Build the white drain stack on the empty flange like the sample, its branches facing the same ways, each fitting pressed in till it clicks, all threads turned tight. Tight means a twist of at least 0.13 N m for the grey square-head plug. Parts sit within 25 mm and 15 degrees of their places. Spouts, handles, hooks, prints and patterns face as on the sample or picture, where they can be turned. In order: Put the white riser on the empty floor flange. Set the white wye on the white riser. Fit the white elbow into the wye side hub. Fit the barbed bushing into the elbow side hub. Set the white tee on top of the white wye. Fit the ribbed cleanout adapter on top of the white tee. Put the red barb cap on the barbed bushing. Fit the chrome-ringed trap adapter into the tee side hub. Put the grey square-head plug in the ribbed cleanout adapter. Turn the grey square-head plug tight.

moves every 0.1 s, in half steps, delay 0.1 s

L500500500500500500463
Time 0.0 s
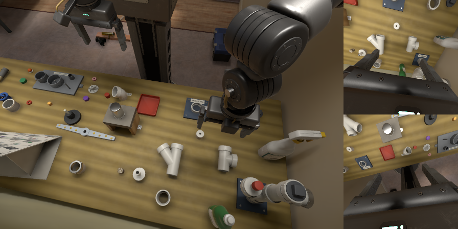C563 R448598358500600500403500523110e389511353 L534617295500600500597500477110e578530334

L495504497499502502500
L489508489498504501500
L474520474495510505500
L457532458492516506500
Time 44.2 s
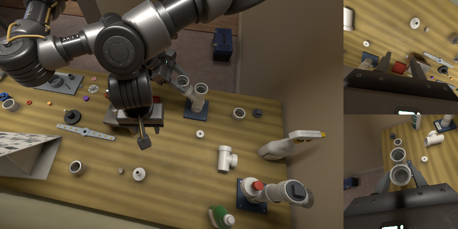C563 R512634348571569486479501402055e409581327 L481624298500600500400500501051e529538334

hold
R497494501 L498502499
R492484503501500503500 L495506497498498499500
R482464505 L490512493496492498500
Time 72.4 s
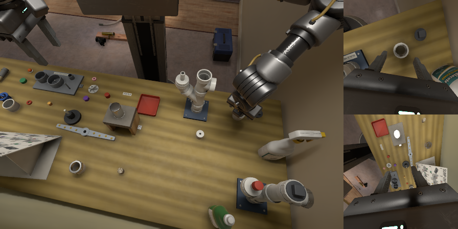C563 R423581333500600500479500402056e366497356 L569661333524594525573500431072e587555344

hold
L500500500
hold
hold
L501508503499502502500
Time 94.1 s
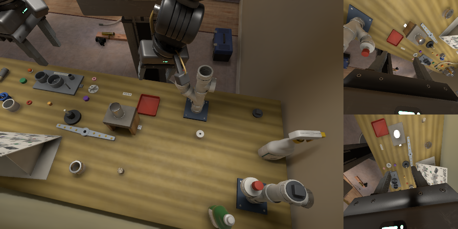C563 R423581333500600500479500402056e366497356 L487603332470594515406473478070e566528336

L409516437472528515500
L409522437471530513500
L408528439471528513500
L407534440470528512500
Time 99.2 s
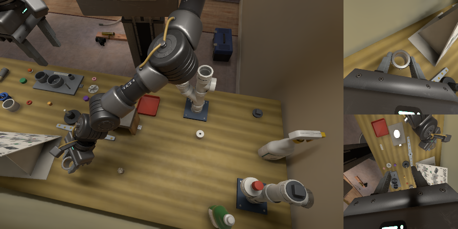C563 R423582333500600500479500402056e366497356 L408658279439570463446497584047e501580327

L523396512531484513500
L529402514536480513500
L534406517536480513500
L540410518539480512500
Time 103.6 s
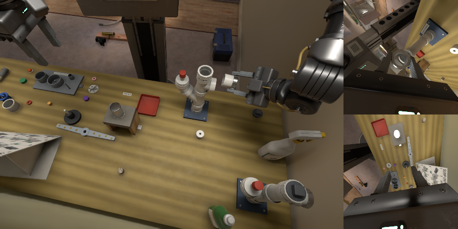C563 R423582333500600500479500402056e366497356 L550623341439552560479562425047e596546354

L496540504514496489500
L495518502507498495500
L497508501
hold
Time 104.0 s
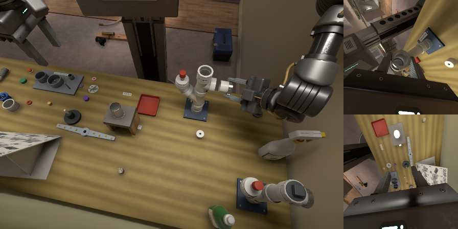C563 R423582333500600500479500402056e366497356 L549631342441550563485570430047e593552349

hold
hold
L495498502
L489496504
L487496505
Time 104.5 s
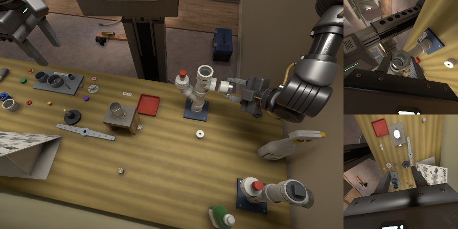C563 R423582333500600500479500402056e366497356 L549631342441550563485570430047e593553349

L487496503500498500500
L485496504
L483498503
L480498504
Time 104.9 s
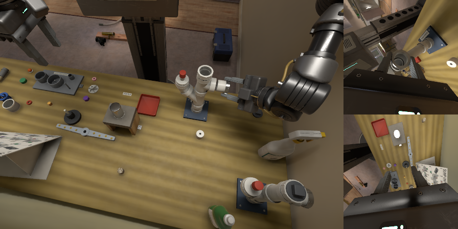C563 R423582333500600500479500402056e366497356 L546630343441550563486570430047e594554350

L482500505
L487500503
hold
hold
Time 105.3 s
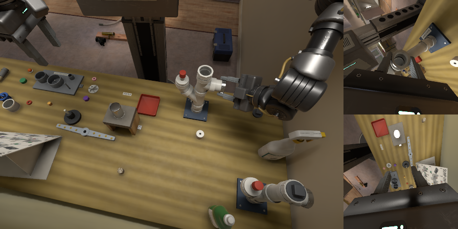C563 R423582333500600500479500402056e366497356 L543630343441550563486570430047e595555351

hold
L492498503
L482498505
L474500507
L471502508
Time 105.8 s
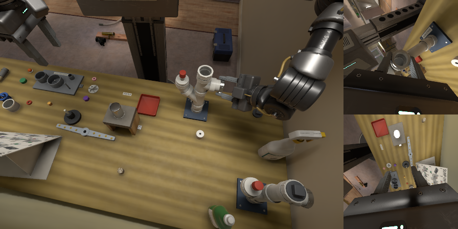C563 R423582333500600500479500402056e366497356 L541630344441550563486570430047e596555352

L466502510
L462502513
L462504513
R485500504 L465504512
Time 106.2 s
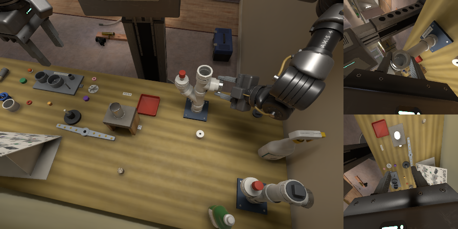C563 R425581332499600500479500402056e367497356 L541630344441551563486570430047e596555352

L473502509
L481502506
L488500505
L494500504
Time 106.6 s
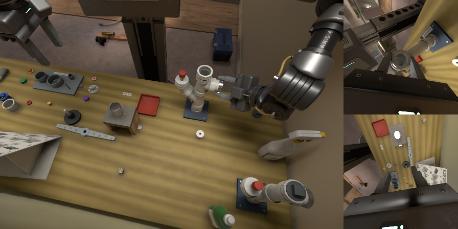C563 R425581332499600500479500402056e366497356 L541630344441550563486571430047e596555352

R496500500 L496500503
hold
hold
hold
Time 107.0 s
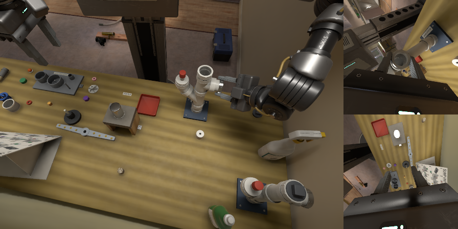C563 R423581333500600500479500402056e366497357 L541630344441550563486570431047e595556351

L497498501500500500500 B500500500
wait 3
L499498502
hold
hold
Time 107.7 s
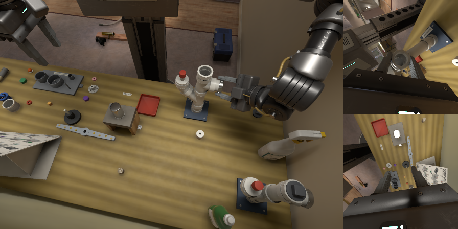C563 R423581333500600500479500402056e366497357 L541630344441550563486570430047e595555351

hold
L499500502500500500510
L499500502500500500506
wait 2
L499498497
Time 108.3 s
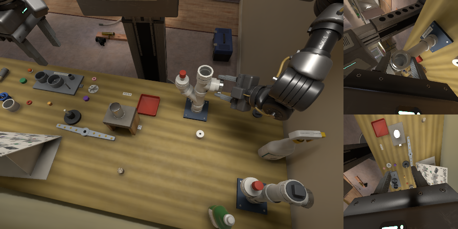C563 R423581333500600500479500402056e366497357 L541630344441550563486570431053e596556351

L500492491
R496500500 L500482482
R491498500500498500500 L501470471
R484496501 L504460464497500496500e480460481
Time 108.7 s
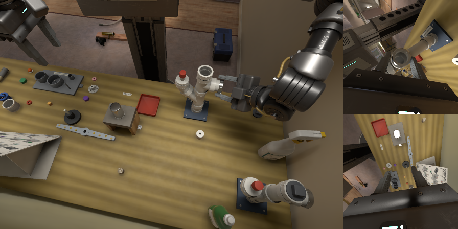C563 R423581333500600500479500402056e366497357 L541629342441550563486570431053e595555350

R479496501 L504460469487500489500e495450502
R475494501 L504464478480500481500e516454521
R471492504 L504472487474500476500e529458537
R467492504 L505476489471500472500e528462538
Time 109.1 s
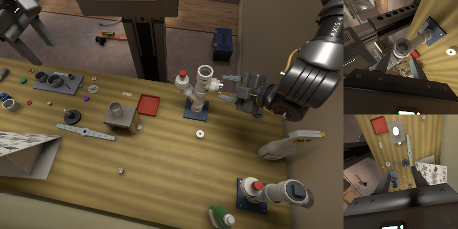C563 R419581332500600500480500402056e363497358 L541621336444558559490566426053e593546350

R461492503 L505476489469500472500
R457490501 L503474486469500472500
R453492501 L503476486469500472500
R454492502e472490531 L503476486469500472500
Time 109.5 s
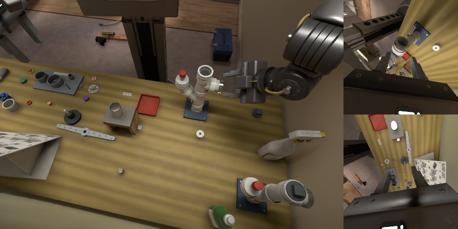C563 R413579333500600500480500402056e357498362 L543617334455576547500553415053e598539357

R459490502e480482537 L503476486468500471500
R463490502e482484531 L504474488469500469500
R470492503 L503474490470500470500
R472494502 L502476487469500472500
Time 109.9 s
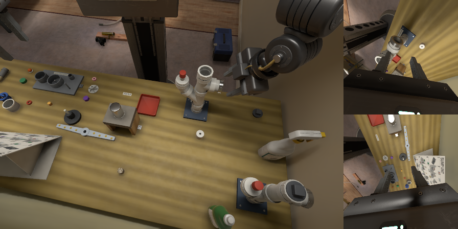C563 R404577333500600500480500402056e352496368 L543612331474593527510530405053e598533361

R478496500 L499478488469500472500e480450504
R482498500 L499480488471500472500e475446501
R488498501 L501484494478500478500e477458497
R493498501 L502492496485500486500e486478497
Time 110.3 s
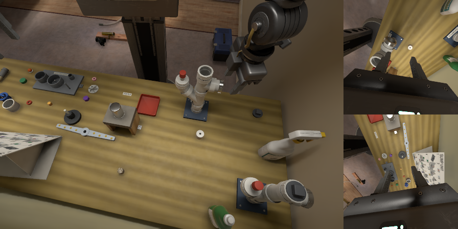C563 R399576334500600500480500402056e349496370 L543607329493600507514508401053e595524361

hold
hold
hold
hold
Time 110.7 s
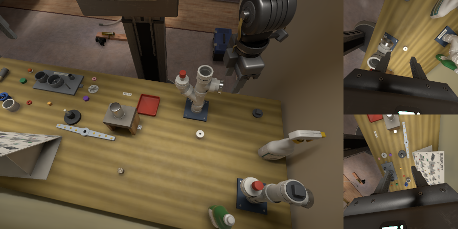C563 R398576334500600500480500402056e348496371 L543606328500600500514500401053e593521361

hold
hold
B500500501
B497500510
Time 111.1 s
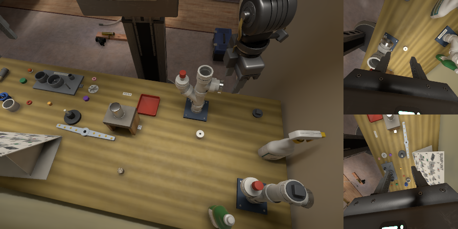C563 R398576334500600500480500402056e348496371 L543606328500600500514500401053e593521361

B491500525
B485499543
R506496506 L505498507 B481499557
B478499565
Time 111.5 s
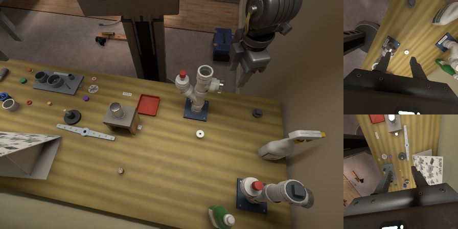C563 R405577332500600500486500401056e353496366 L550607336500600501520501402053e598521373

B475499569
B476498569
L497498500 B478499565
B481499556
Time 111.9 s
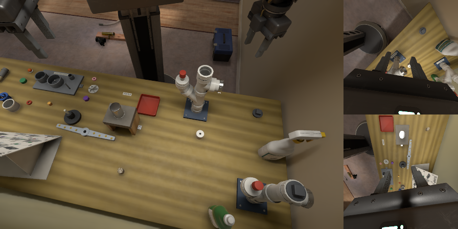C563 R427576334500600500506500400056e368496356 L568607367499600500539500408053e607521411

L499500499 B485499543
B491500527
R496502496 L497500494 B496500511
L496500493
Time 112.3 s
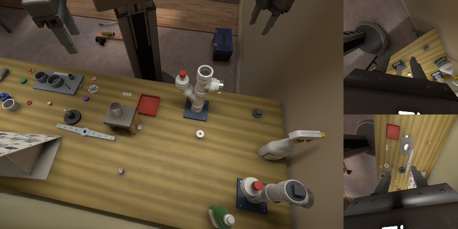C563 R440576337500600500519500402056e380496351 L576606388499600500551500414053e609521438

hold
hold
hold
L501500502500500500491
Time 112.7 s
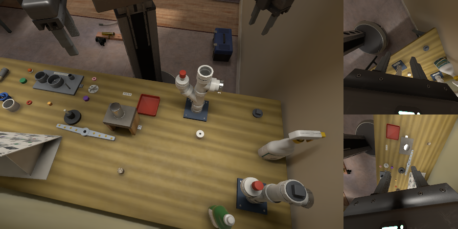C563 R440576336500600500520500402056e380496351 L576606388500600500551500414053e609521437

L503506495500496500500
L506514482500492500500
L512530465500486500500
L519544449500482500500
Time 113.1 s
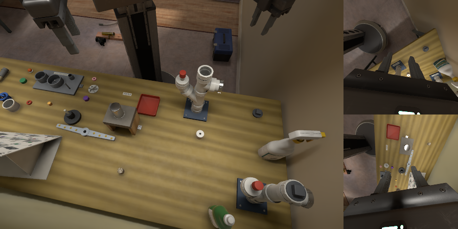C563 R441576336500600500520500402056e380496351 L577608387500600500554500416044e609522436

L526560435500476500500
L528568426500472500500
L530574419500470500500e484540432
L530576419499470498500
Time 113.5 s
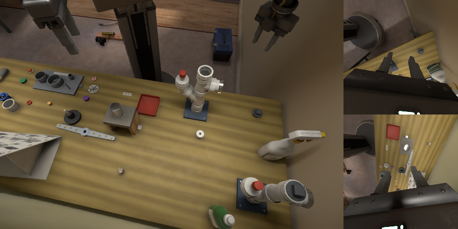C563 R441576336500600500520500402056e380496351 L580616377499600500564501423044e608528426

L530576421499470498500
L528576423499470498500
L530580424497470500500
L530584424497470500500e476576441
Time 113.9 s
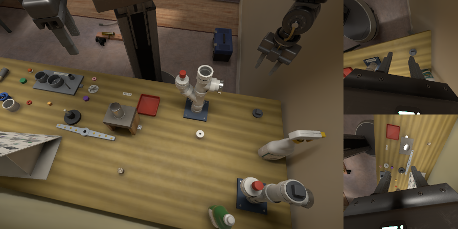C563 R440576336500600500520500402056e380496351 L587633360499600501579501439044e603538412

L528586428499470498500e470580441
L525586434499472498500
L520580443499474498500
L514572459499476498500
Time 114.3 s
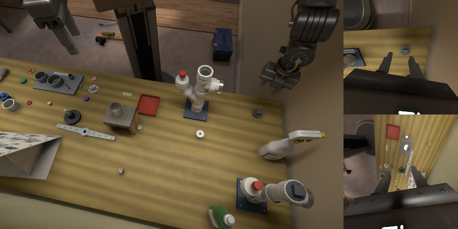C563 R441576336500600500520500402056e380496351 L592650346500600501590501456044e597552400

L509554474497482500500
L505536488497488500500
L502518496
L499506498500498500500
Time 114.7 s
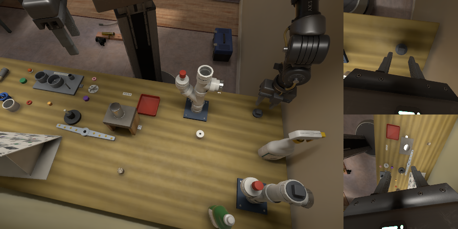C563 R441576336500600500520500402056e380496351 L595661340500600500595500468044e592562394

hold
hold
L500500500
hold
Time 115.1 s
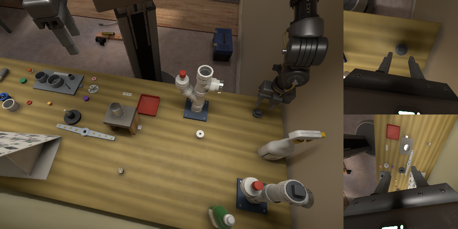C563 R440576336500600500520500402056e380496351 L595662340500600500595500469044e592563394

hold
L500512500
L500526500
L500546500
L502556499500500497500
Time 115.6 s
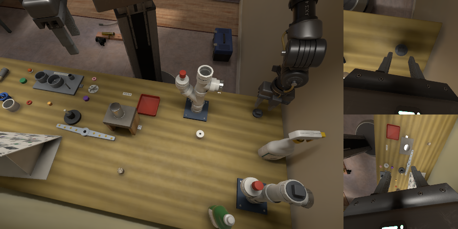C563 R440576336500600500520500402056e380496351 L595664340499600500595501469044e591565394

L500552500
L500536500
L500518500
L500508500
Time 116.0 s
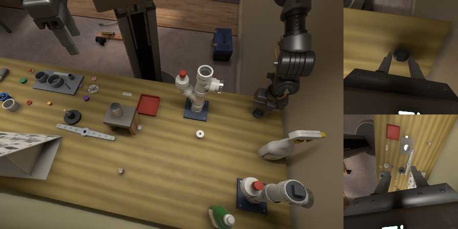C563 R441576336500600500520500402056e380496351 L595674339501600500595500469044e588572392

hold
hold
hold
L500498500498500501465
hold
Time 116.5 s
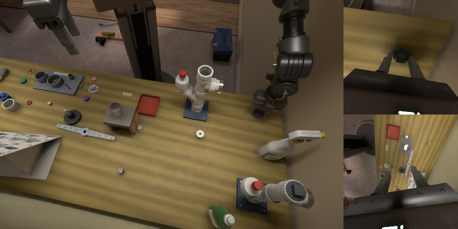C563 R441576336500600500520500402056e380496351 L595675339501600500595499469044e588573392

L500498500500500500500
hold
hold
hold
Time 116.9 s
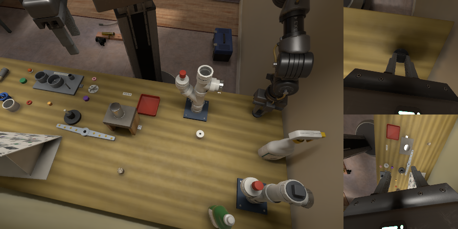C563 R441576336500600500520500402056e380496351 L595675339500600500595500469021e588573392

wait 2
L501490502
L498476501
L496452501e512458505
L489430502500498500500
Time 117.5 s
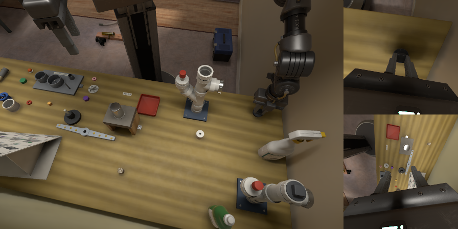C563 R441576336500600500520500402056e380496351 L595674339501600500595499469021e589571392

L477410501500496500500
L461400504501494502500
L449398505501494502500
L440398504501492502500
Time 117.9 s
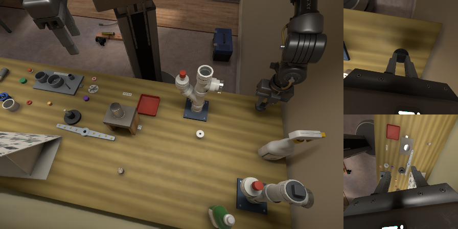C563 R441576336500600500520500402056e380496351 L591657340501600500596499471021e592559395

L434402506501492502500e494432502
L431406506501492502500e490434501
L427410507502494499500e482432497
L423412506500494500500e476432494
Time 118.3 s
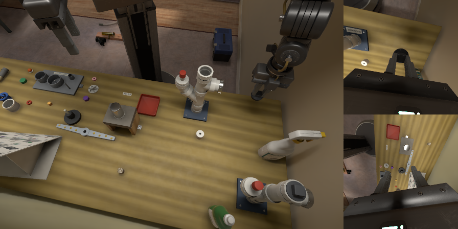C563 R441576336500600500520500402056e380496351 L579638341500600500597500476021e592546396

L421414507501494502500e468424493
L419416507501492502500e462424493
L417418508501492502500e458430491
L413420506500494500500e451428492
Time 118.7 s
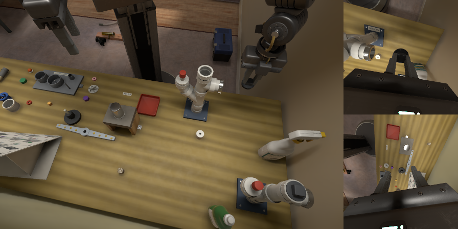C563 R441576336500600500520500402056e380496351 L564621342500600500598500481021e587532395

L412424508501494502500e448434492
L409430507501492502500e447444490
L404436508501492502500e443448489
L403450507500492500500e437450488
